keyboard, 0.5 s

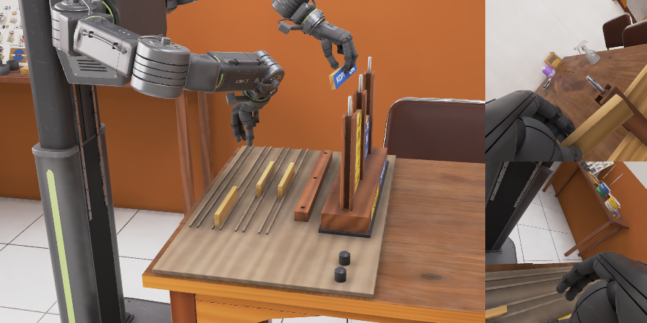R -13 550 1491, 5 100 -1, -43 3 90, 30, tips 13 18 105, 21 60 106, 5 61 105, -8 34 56, -18 33 50. L 221 415 1578, 23 97 -7, -85 24 47, 6, tips 13 -30 105, 20 -48 105, 6 -48 105, -9 -36 47, -18 -35 43. Base. Camera 1479, -1 38 93, 100 3 0

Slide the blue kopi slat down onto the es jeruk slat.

R> a10 f28 w5 k1 q21 x1 L> d46 r4 s11 k2 q7 x6
